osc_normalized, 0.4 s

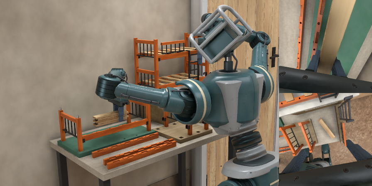R 329 -209 1121, -1 0 -100, 0 -100 0, 110. L 444 286 894, 4 0 -100, 100 0 4, 29. Base. Camera -951 1209 1406, 78 -59 -23, -61 -79 -4

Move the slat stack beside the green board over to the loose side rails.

[0.000, 0.000, 0.000, 0.000, 0.000, 0.000, -1.00, -0.590, -0.020, -0.119, 0.004, 0.027, 0.015, 0.67, 0.000, 0.000, 0.000]
